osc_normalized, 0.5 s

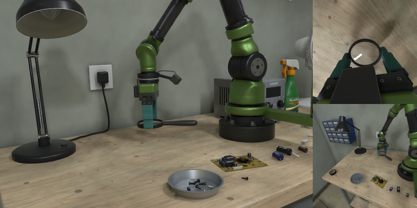R 256 -158 55, 0 0 -100, -62 -78 0, 82. Camera 721 656 267, -51 -85 -17, -85 52 -3

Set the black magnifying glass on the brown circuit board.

[-0.015, 0.596, 0.054, -0.009, -0.006, 0.359, -0.53]
